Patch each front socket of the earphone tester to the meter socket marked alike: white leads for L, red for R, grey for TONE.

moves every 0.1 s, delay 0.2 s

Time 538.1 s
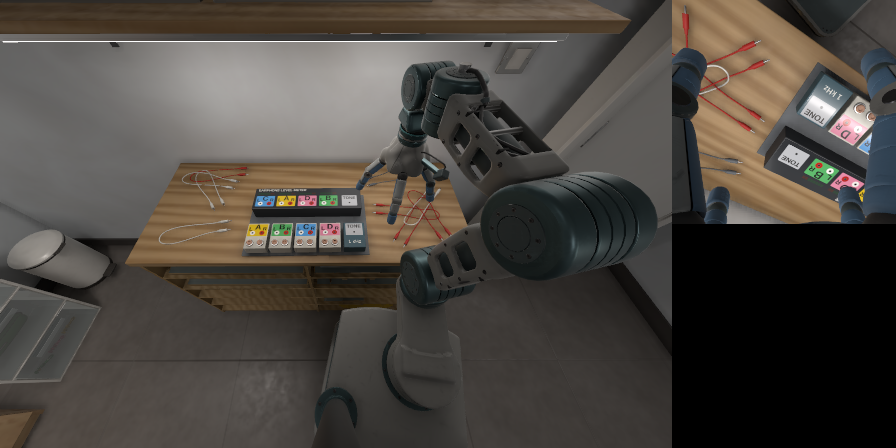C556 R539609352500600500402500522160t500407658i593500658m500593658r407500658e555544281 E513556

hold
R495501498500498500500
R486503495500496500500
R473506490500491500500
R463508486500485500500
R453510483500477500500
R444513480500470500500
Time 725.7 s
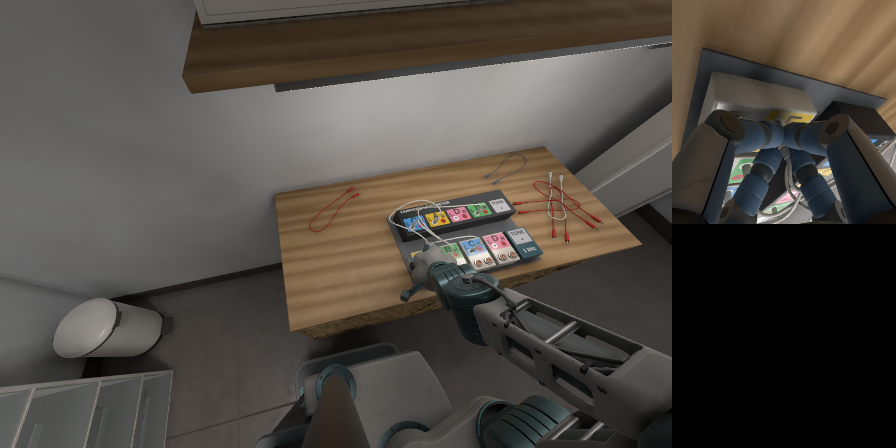C559 R565654310516585551507447585005t500489655i509500657m500512657r487500659e568544234 E578560

R501503500
R501501500
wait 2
R501500499t500526482i461500465m500459465r545500461
R500499499t500514491i476500481m500474481r530500478
Rt500497499i500500496m500498495r504500493
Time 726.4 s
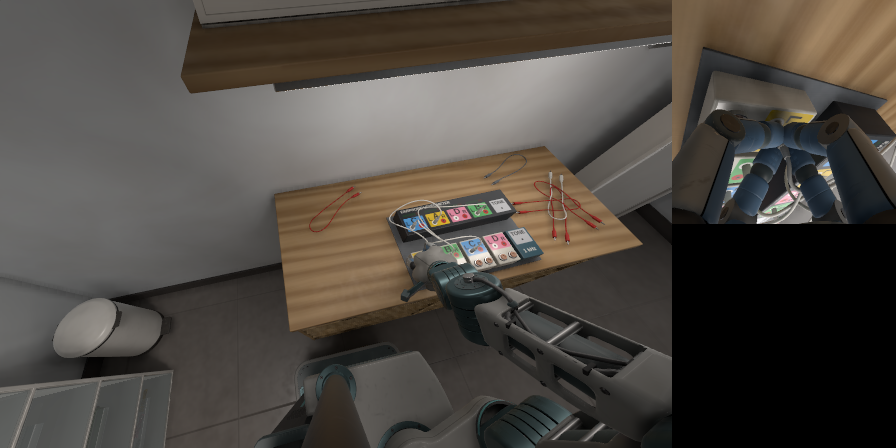C559 R565654309516585550507448585005t500488655i509500657m500512657r487500659e568544233 E578560

R500497499t500489502i513500501m500511500r490500498
R500489499t500488503i515500502m500512501r489500499e504500488
R500478500t500489503i515500502m500512502r489500500e509499479
R501466499t500496501i506500501m500505501r495500501
R499457502499499500500t500500499i501500500r499500500
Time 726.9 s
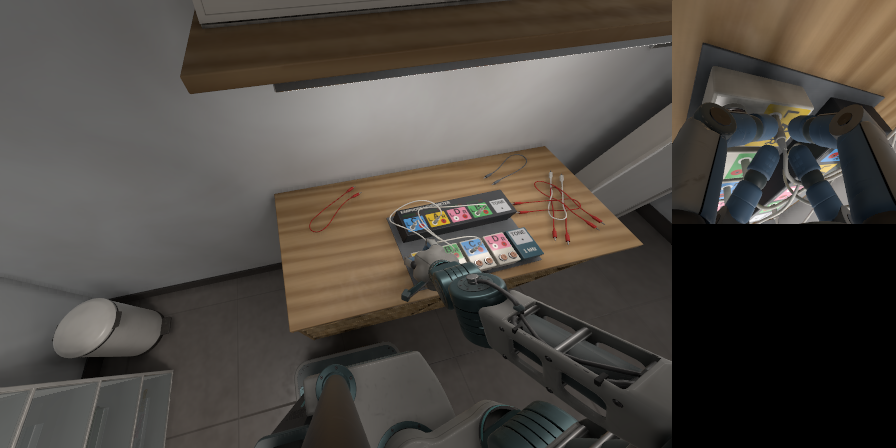C559 R565651309516585550507448585025t500478657i521500657m500521657r479500657e569543231 E578560

R492455510495493495500t500502500m500499500
R485460520491484490500r501500500
R476476532487476486500i499500500
R470491539484470483500
R468499541483467483500
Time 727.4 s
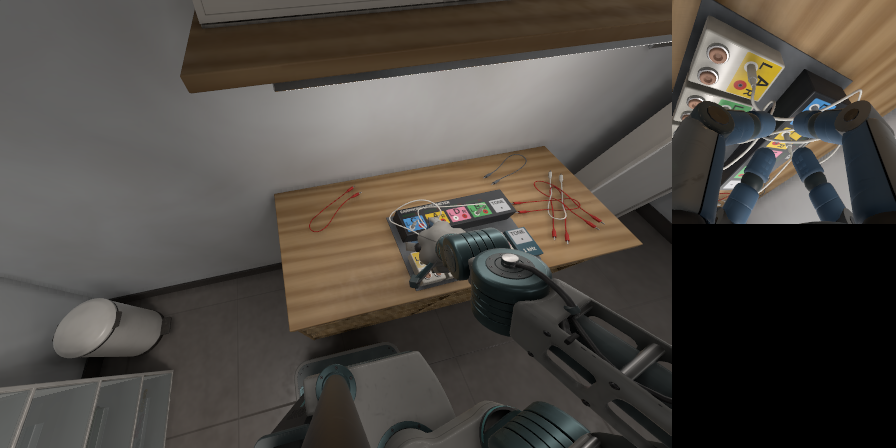C559 R561630314516588545489456589028t500477658i524500657m500524657r476500657e573542223 E578560

R469500539483467484500
R472501536483466486500
R472502535482465487500
R473506535482465488500
R473511535482465490500
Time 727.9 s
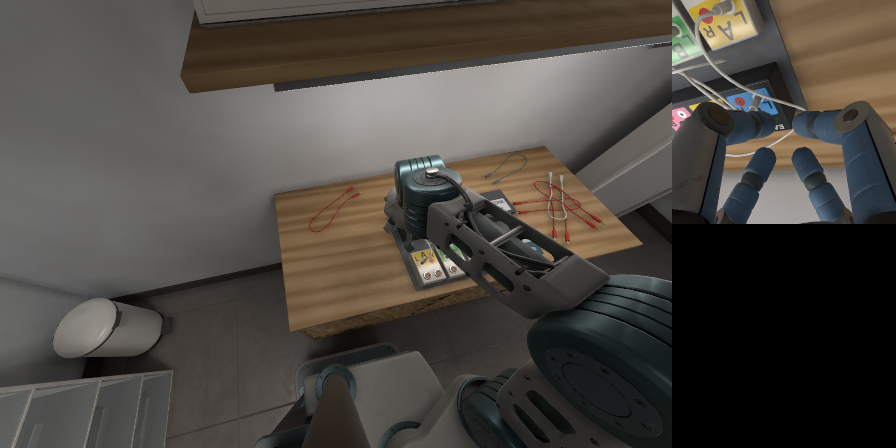C559 R546629334520594527431494572028t500477658i524500657m500524657r476500657e557547250 E578560

R473519535482465491500
R473526535482465493500
R472530535483467495500
R473530534486473496500
R477526530492483497500
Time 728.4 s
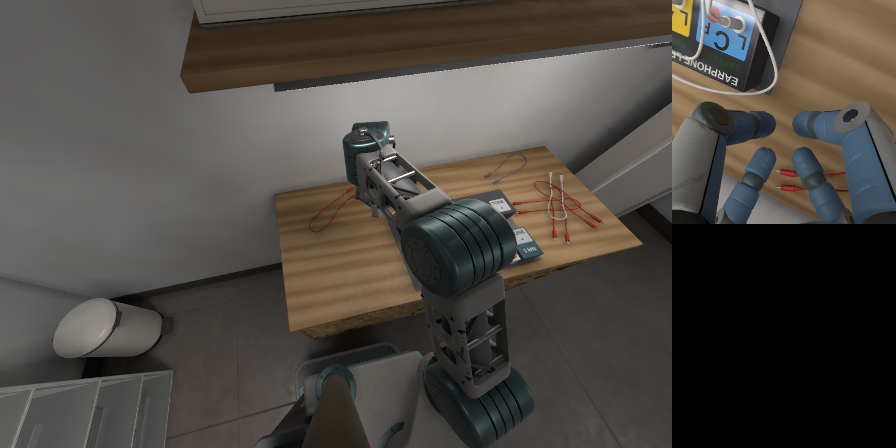C559 R532639352524597507404522515028t500477658i523500657m500524657r476500657e536560279 E578560

R481522524497493499500
R487515518500498499500
R490511513e472521509
R493506507e483511502
R500501503501500500500e494502500
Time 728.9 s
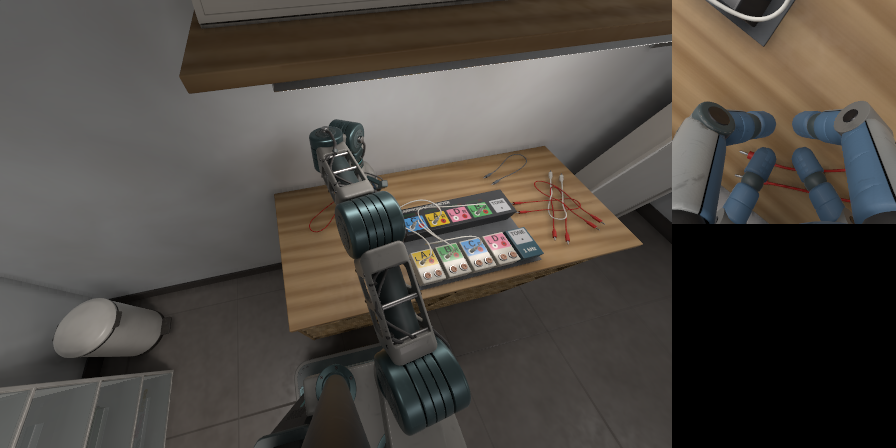C560 R521651364525597501404525491028t500477658i523500657m500524657r476500657e513578297 E578560

Re500499498
hold
hold
Rt500491500i497500500m500509499r504500500
Rm500518504
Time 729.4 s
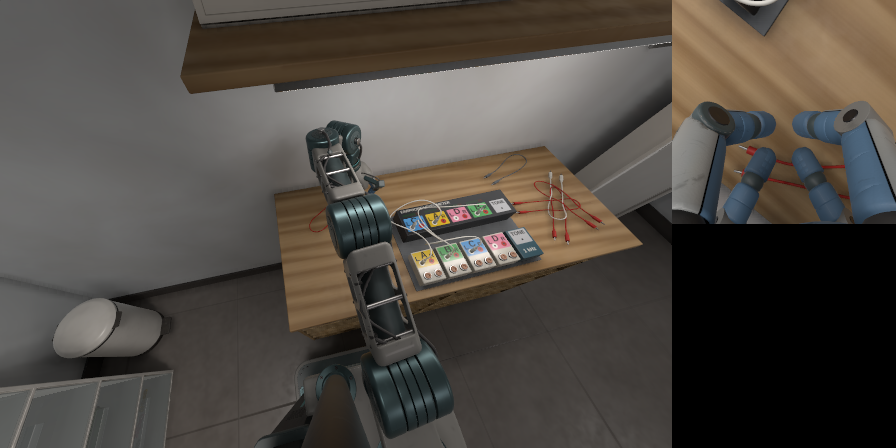C559 R521652366525597502404525491028t500477658i523500657m500524657r476500657e509581298 E578560

Ri497500500m500519504
Rm500519503
Rm500520502
Rm500520501
Rm500520500
